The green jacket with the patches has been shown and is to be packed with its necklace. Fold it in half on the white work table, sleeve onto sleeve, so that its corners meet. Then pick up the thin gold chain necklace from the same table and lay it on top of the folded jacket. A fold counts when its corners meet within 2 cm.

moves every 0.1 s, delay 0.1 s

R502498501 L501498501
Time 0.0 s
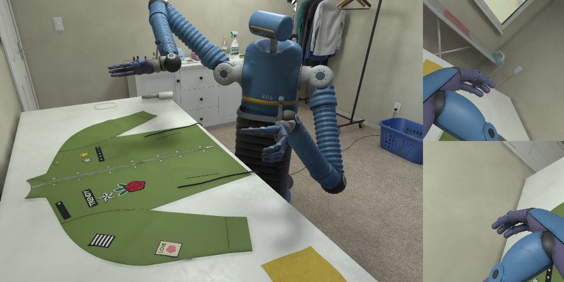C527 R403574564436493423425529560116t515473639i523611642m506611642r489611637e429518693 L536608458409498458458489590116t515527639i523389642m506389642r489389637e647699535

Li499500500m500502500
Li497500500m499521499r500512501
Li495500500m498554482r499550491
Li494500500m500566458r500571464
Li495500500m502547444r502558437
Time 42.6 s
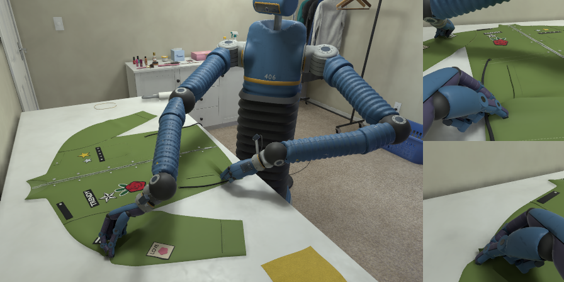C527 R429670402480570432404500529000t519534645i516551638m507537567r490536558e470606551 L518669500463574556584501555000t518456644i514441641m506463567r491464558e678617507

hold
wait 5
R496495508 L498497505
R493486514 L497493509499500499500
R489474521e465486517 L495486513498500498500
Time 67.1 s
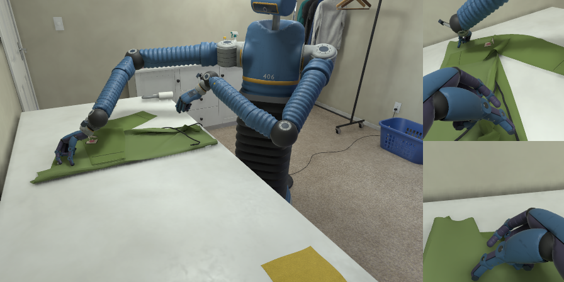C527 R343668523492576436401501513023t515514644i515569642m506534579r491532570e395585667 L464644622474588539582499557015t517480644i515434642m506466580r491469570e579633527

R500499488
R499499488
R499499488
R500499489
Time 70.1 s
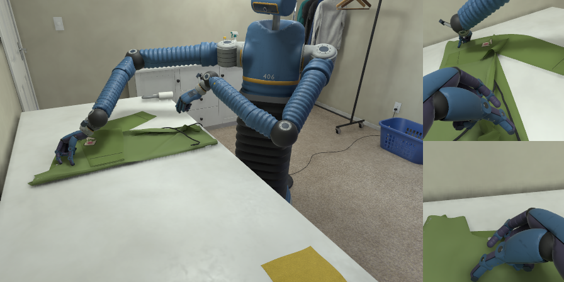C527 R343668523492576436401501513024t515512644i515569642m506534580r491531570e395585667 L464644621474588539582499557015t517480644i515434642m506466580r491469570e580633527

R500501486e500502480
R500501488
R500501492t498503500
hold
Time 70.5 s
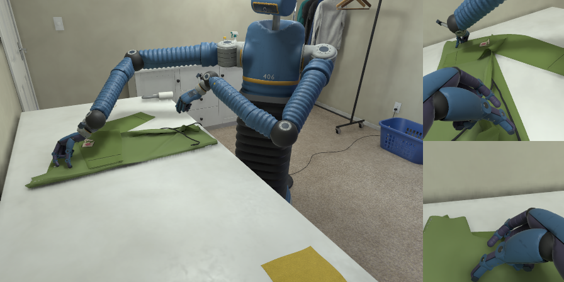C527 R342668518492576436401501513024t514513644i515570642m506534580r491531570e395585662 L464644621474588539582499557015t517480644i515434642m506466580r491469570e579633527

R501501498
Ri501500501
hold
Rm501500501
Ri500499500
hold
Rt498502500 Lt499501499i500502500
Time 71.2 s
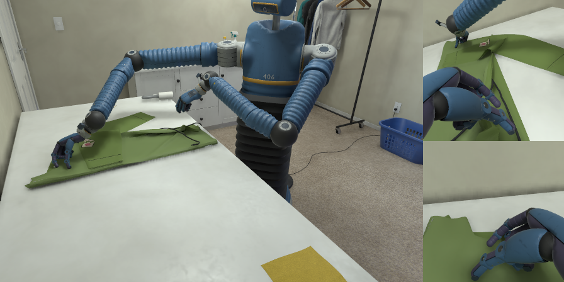C527 R342669517492576436401501513023t515514644i515569643m506534580r491531570e395585661 L464644621474588539582499557015t517480644i515434642m506466580r491469570e579633527

R502497499t498498500i500503500 L503499499
R503491499t498493499i500508500 L507501497
R506486499503499501500t497488499i499513500 L510502495
R509483500508497502500t497485498i499511500 L510502495
R513482500512496502500t500490499 L510502494
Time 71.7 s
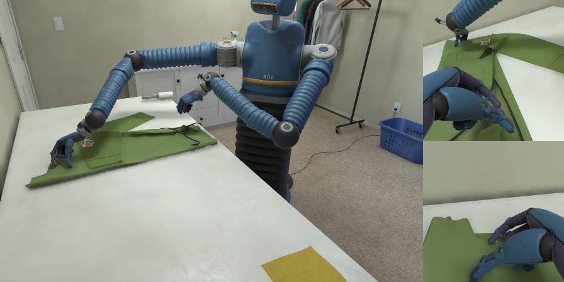C527 R343666517492577437401500513033t515508644i515578643m506534580r491531570e395585662 L466645620474588539582499557013t517479644i515435642m506466580r491469570e582634526

R517482500514495502500i500502500 L511503494501500501500
R521483500516494502500t501500500 L512503493
R524484501517493502500 L512504493e513502495
R527486501517493502500 L512504494e512500494
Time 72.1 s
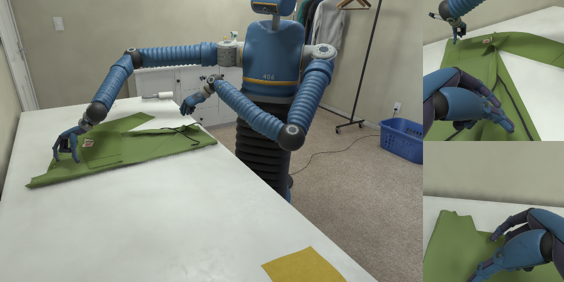C527 R349661518493588453400495505046t515498643i515584643m507534581r491531570e395582660 L470647617473588540582500557013t517479644i515436642m506466580r491469570e587636524

R529488500517493502500 L512504493
R530491500517494502500e501493482 L512504493
R532491501517494501500e501492481 L512503493
R531492501517494501500e502493481 L512503493501500501500
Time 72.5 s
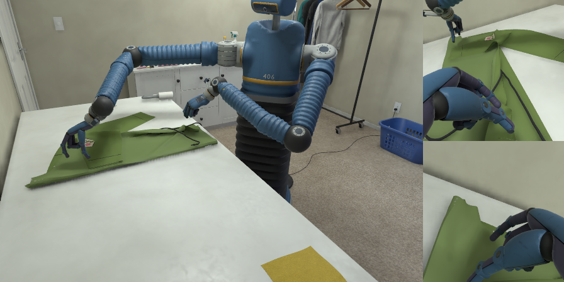C527 R361657519494597475401492494045t515499643i515584643m507534581r491531570e395578655 L475649614473588540582500557013t517479644i515436642m506466580r491469570e593637521

R532495501517494502500e502497480 L512503493
R531495500516493502500e503495476 L512503493
R529501501517493502500 L512506494
R526498499517494502500 L511501492
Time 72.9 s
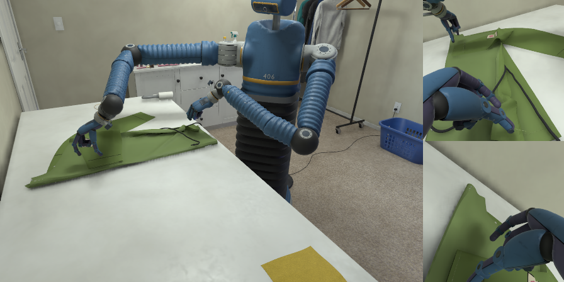C527 R374656521492600498402492483045t515499643i515584643m507534581r491531570e396576648 L480652611472587541582500557013t517478644i515436642m506466580r491469570e600639520

R525505501517494502500 L512505494
R521505500516494501500 L512504493
R517504499516494501500 L511503494501500501500
R513505499514495501500e506497473 L510503495
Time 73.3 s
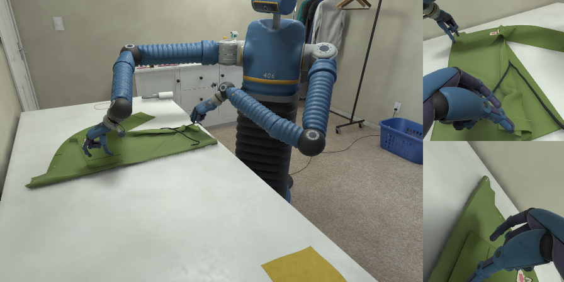C527 R383657522489597521404495472045t515499643i515584643m507534581r491531570e398574638 L484653608472587541582500557013t517478644i515436642m506466580r491469570e607639518

R509506499512496502500e505499478 L509502495
R505504500509497501500e504502483 L507501496e504500496
R502503500507497501500e503503487 L505500498e504497497
R501498499 L503497499e503495499
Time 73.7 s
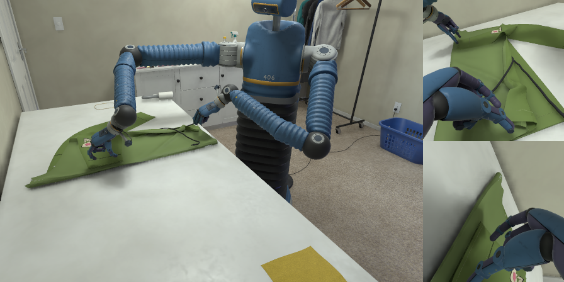C527 R387661523485592537406499465045t515499643i515584643m507534581r491531570e400574630 L488655606472586542582500557013t517478644i515436642m506466580r491469570e611641517

Le502501501
hold
R501497501500500500500
R501498501
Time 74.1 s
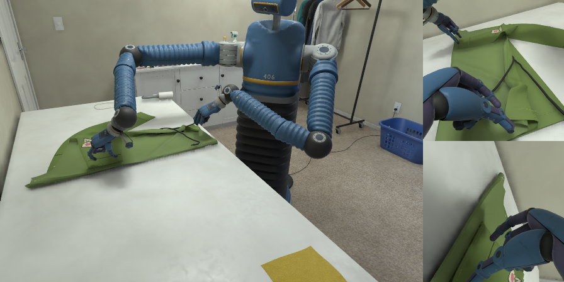C527 R387661523484591539407499464045t515499643i515584643m507534581r491531570e400573628 L488655605471586541582500557013t517478644i515436642m506466580r491469570e612640516

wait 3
R500501501500498500500
R499504502500495500500
R498506503500494499500
R498507503500494499500
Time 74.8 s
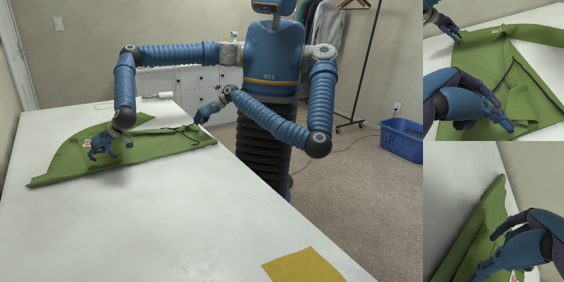C527 R386662523483590539408499461045t515499643i515584643m507534581r491531570e400574629 L488655605471586541582500557013t517478644i515436642m506466580r491469570e612640516

R499506502500495500500
R500504501500496500500
hold
hold
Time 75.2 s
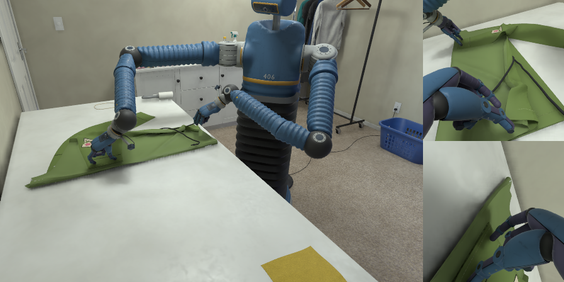C527 R385665523481591538411500454045t515499643i515584643m507534581r491531570e400575631 L488655605471586541582500557013t517478644i515436642m506466580r491469570e612640516

hold
R501498501
R501499501
R501500501
R501501500
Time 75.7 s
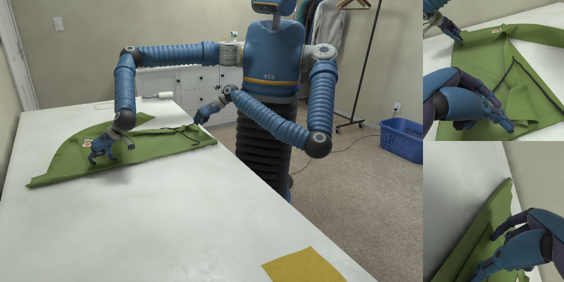C527 R385666524481591538411500454045t515499643i515584643m507534581r491531570e400575631 L488655605471586541582500557013t517478644i515436642m506466580r491469570e612640516

R501501500
R501500501
R501500501
R501501501
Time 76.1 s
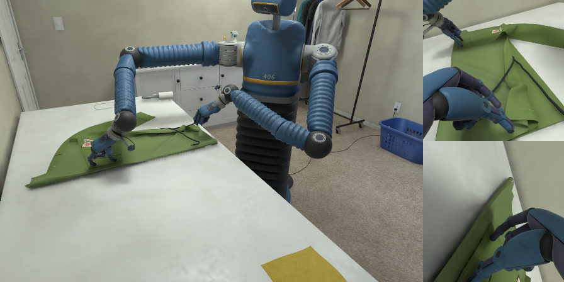C527 R385667524481591538411500454045t515499643i515584643m507534581r491531570e400576631 L488655605471586541582500557013t517478644i515436642m506466580r491469570e612640516

R502501501
R502501501
R501502501i501501499
R501502501t500500499
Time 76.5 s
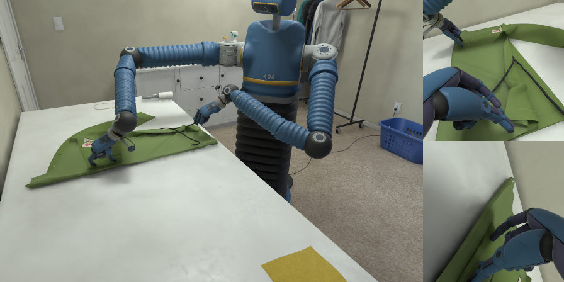C527 R385668523481591538411500454045t515499643i514584642m507534581r491531570e400576631 L488655605471586541582500557013t517478644i515436642m506466580r491469570e612640516

R501503501
R501498501
R501497501
Ri501500501
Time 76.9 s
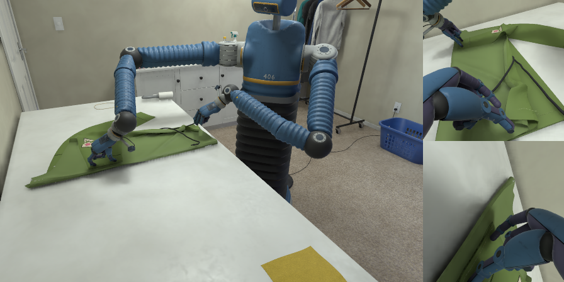C527 R385667523481591538411501454045t515499643i515584641m507534581r491531570e400576631 L488655605471586541582500557013t517478644i515436642m506466580r491469570e612640516

hold
Rt500499500i500500501
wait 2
R501500501t501499500
Rt500503501i500497500
Rt500505501i500495500
R502500501i500495500
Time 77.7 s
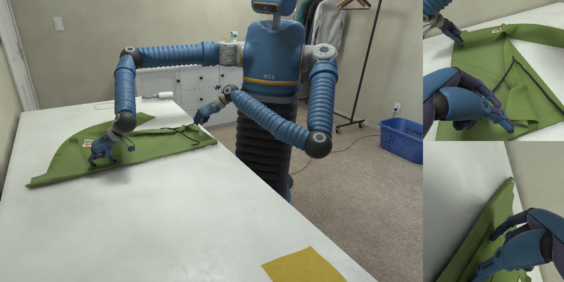C527 R385668523481591538411500454045t515498643i515583642m507534581r491531570e400576631 L488655605471586541582500557013t517478644i515436642m506466580r491469570e612640516

Ri500495500
Rt500505501i500494500
Rt501505501
Ri501494500
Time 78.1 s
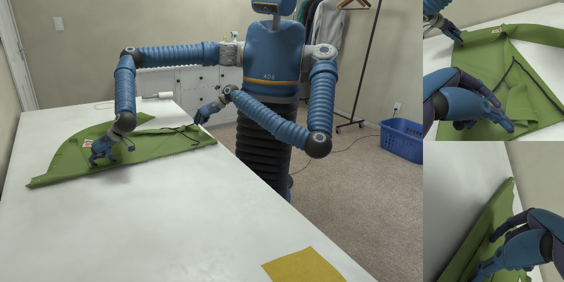C527 R385668523481591538411500454042t514500643i514579643m507534581r491531570e400576631 L488655605471586541582500557013t517478644i515436642m506466580r491469570e612640516

Rt501505501i501494500
Ri501494500
Ri500494500
R501500501t500505501i500493500
